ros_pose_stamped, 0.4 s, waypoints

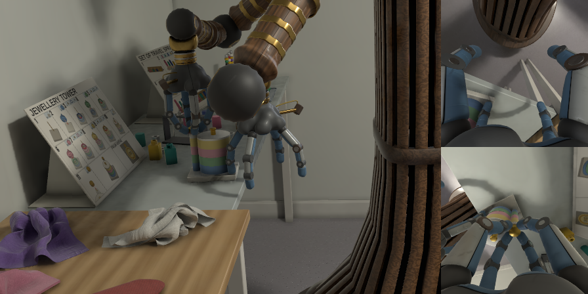R 489 31 143, 0 0 -100, 36 -93 0, 20, tips 0 -20 178, 20 0 178, 1 20 178, -19 0 178. L 289 110 39, -4 1 -100, -94 35 4, 181, tips 0 100 179, 100 0 179, 0 -100 179, -100 0 179. Base. Camera 174 1620 566, 14 -95 -29, -99 -12 -9
right_pose: {position: {x: 0.4888, y: 0.0310, z: 0.1430}, orientation: {x: 0.983, y: 0.186, z: 0.000, w: 0.001}}
right_gripper: {position: 0.0197}
right_thumb: {thumb_x: 0.0000, thumb_y: -0.0196, thumb_z: 0.1781}
right_index: {index_x: 0.0203, index_y: -0.0004, index_z: 0.1776}
right_middle: {middle_x: 0.0007, middle_y: 0.0196, middle_z: 0.1781}
right_ring: {ring_x: -0.0191, ring_y: 0.0004, ring_z: 0.1776}
left_pose: {position: {x: 0.2895, y: 0.1098, z: 0.0388}, orientation: {x: 0.571, y: -0.821, z: -0.016, w: 0.012}}
left_gripper: {position: 0.1805}
left_thumb: {thumb_x: 0.0000, thumb_y: 0.0999, thumb_z: 0.1788}
left_index: {index_x: 0.0997, index_y: -0.0002, index_z: 0.1787}
left_middle: {middle_x: -0.0002, middle_y: -0.1002, middle_z: 0.1790}
left_ring: {ring_x: -0.0997, ring_y: 0.0000, ring_z: 0.1788}
base: {forward: 0.0000, left: 0.0000, turn_left: 0.000}

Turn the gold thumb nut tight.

right_pose: {position: {x: 0.4894, y: 0.0308, z: 0.1436}, orientation: {x: 0.966, y: 0.257, z: -0.001, w: 0.001}}
right_gripper: {position: 0.0231}
right_thumb: {thumb_x: 0.0000, thumb_y: -0.0220, thumb_z: 0.1783}
right_index: {index_x: 0.0224, index_y: -0.0001, index_z: 0.1779}
right_middle: {middle_x: 0.0004, middle_y: 0.0217, middle_z: 0.1783}
right_ring: {ring_x: -0.0214, ring_y: 0.0001, ring_z: 0.1779}
left_pose: {position: {x: 0.2899, y: 0.1106, z: 0.0354}, orientation: {x: 0.571, y: -0.820, z: -0.028, w: 0.020}}
left_gripper: {position: 0.1815}
left_thumb: {thumb_x: 0.0000, thumb_y: 0.0994, thumb_z: 0.1786}
left_index: {index_x: 0.0996, index_y: -0.0002, index_z: 0.1783}
left_middle: {middle_x: 0.0000, middle_y: -0.1012, middle_z: 0.1790}
left_ring: {ring_x: -0.0996, ring_y: 0.0000, ring_z: 0.1784}
base: {forward: 0.0001, left: 0.0000, turn_left: 0.000}
